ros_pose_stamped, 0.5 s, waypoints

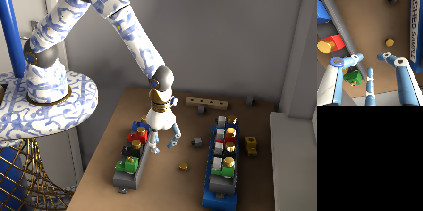R 430 -261 920, 0 1 -100, 41 -91 0, 39, tips 0 -28 147, 24 14 147, -24 14 147. Base. Camera 301 -1218 1758, 10 81 -58, 99 -13 0
pose: {position: {x: 0.4298, y: -0.2608, z: 0.9200}, orientation: {x: -0.977, y: -0.212, z: -0.002, w: 0.002}}
gripper: {position: 0.0392}
thumb: {thumb_x: 0.0000, thumb_y: -0.0277, thumb_z: 0.1468}
index: {index_x: 0.0237, index_y: 0.0137, index_z: 0.1470}
middle: {middle_x: -0.0240, middle_y: 0.0138, middle_z: 0.1470}
base: {forward: 0.0000, left: 0.0000, turn_left: 0.000}

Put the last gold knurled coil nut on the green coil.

pose: {position: {x: 0.4844, y: -0.2768, z: 0.8877}, orientation: {x: -0.822, y: -0.569, z: -0.002, w: 0.001}}
gripper: {position: 0.0395}
thumb: {thumb_x: 0.0000, thumb_y: -0.0276, thumb_z: 0.1467}
index: {index_x: 0.0240, index_y: 0.0138, index_z: 0.1471}
middle: {middle_x: -0.0241, middle_y: 0.0138, middle_z: 0.1470}
base: {forward: -0.0001, left: 0.0001, turn_left: 0.000}
